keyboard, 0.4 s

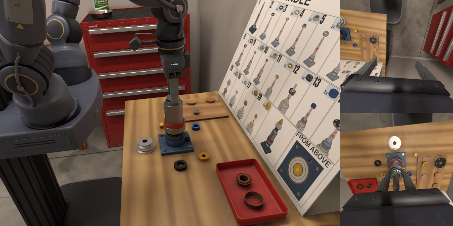R -7 310 611, 0 100 0, -13 0 99, 36. L -27 140 1022, 0 100 0, -14 0 99, 110. Base. Camera 481, -3 52 86, 100 5 0

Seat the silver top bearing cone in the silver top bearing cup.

R> z14
